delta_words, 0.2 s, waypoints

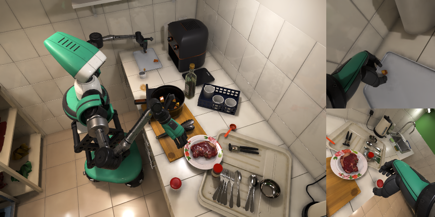R 35 860 514, -1 100 0, 81 0 -58, 54, tips 15 12 124, 21 81 126, 4 81 126, -12 82 122, -27 84 109. L -199 1089 1587, 0 100 -1, -16 -1 -99, 20, tips 15 -22 125, 15 -71 125, 7 -44 75, -10 -40 66, -21 -39 60. Base. Camera 1123, -3 77 63, 100 4 0

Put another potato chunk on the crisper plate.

R right 0t500500500i500500500r500500500l500500500 L down 18 tipaway 0 close 1t500500500i500500500m500500500r500500500l500501500 B500500500
